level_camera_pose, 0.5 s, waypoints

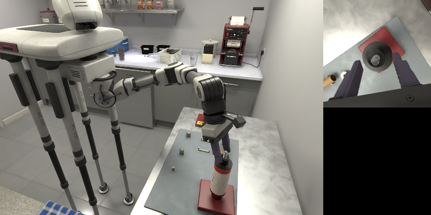R 195 447 464, 25 95 -21, -66 1 -75, 50. Base. Camera 687, -1 50 86, 100 1 0
R549612366525595479434501425050 B500500500

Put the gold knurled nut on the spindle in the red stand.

R551592380520597489450500413062
